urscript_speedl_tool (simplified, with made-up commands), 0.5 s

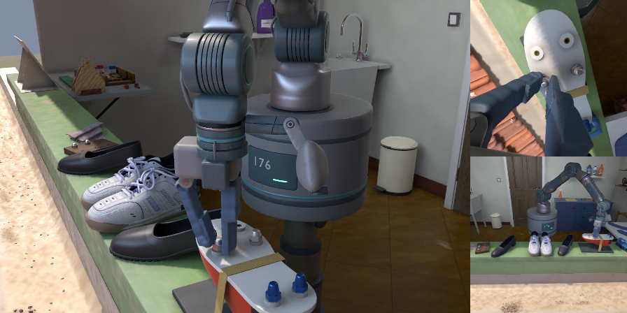R -20 327 580, 0 100 1, 98 0 -20, 12. Base. Camera 470, 0 33 95, 100 1 0

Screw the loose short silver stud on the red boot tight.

speedl(in_tool([-0.014, -0.008, 0.000, -0.01, 0.01, 2.17]), a=5)
rq_move(228)
set_base([0.000, 0.000, 0.000])
